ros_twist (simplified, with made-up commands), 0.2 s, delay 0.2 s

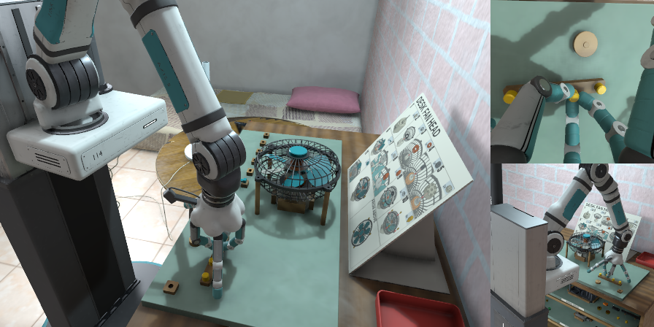R 459 -50 48, -14 15 -98, 70 72 1, 7, tips 0 -9 143, 113 -36 129, 7 11 145, -7 10 145, -111 -36 130. Base. Camera 731 -505 567, -35 78 -52, 91 41 0

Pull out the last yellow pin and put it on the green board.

twist: {linear: {x: -0.003, y: 0.000, z: -0.012}, angular: {x: 0.00, y: 0.00, z: 0.00}}
gripper: {position: 0.029}
thumb: {thumb_x: 0.000, thumb_y: 0.000, thumb_z: 0.000}
index: {index_x: 0.000, index_y: 0.000, index_z: 0.000}
middle: {middle_x: 0.000, middle_y: 0.000, middle_z: 0.000}
ring: {ring_x: 0.000, ring_y: 0.000, ring_z: 0.000}
little: {little_x: 0.000, little_y: 0.000, little_z: 0.000}
cmd_vel: {linear: {x: 0.000, y: 0.000}, angular: {z: 0.00}}
